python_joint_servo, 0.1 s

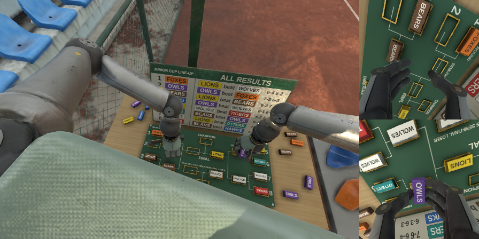R joints 72 38 -106 101 -66 -19 65, 444 -184 76, -1 0 -100, 7 100 0, 20, tips 0 -19 145, 23 19 147, 0 19 146, -23 18 146. L joints 75 32 -117 117 -63 -26 20, 336 141 76, -3 0 -100, 88 48 -2, 36, tips 0 28 145, 23 -26 147, 0 -26 147, -23 -26 147. Torso joints 929. Base. Head 20 60. Camera 118 22 798, 46 17 -87, 34 -94 0
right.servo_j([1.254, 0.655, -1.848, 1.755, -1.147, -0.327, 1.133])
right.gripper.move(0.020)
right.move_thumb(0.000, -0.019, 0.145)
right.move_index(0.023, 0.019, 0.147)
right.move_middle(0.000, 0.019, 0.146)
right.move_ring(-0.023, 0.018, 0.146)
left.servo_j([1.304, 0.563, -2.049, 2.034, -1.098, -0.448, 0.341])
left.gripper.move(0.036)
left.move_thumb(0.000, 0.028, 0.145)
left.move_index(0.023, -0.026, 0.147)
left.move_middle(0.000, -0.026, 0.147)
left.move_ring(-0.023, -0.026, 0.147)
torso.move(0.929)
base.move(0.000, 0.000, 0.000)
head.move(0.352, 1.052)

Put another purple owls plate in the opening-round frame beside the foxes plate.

right.servo_j([1.209, 0.517, -1.792, 1.725, -1.214, -0.367, 1.480])
right.gripper.move(0.006)
right.move_thumb(0.000, 0.002, 0.135)
right.move_index(0.023, 0.007, 0.142)
right.move_middle(0.000, 0.007, 0.142)
right.move_ring(-0.023, 0.005, 0.142)
left.servo_j([1.340, 0.725, -2.083, 2.023, -1.031, -0.420, 0.240])
left.gripper.move(0.037)
left.move_index(0.023, -0.027, 0.147)
torso.move(0.930)
head.move(0.350, 1.050)
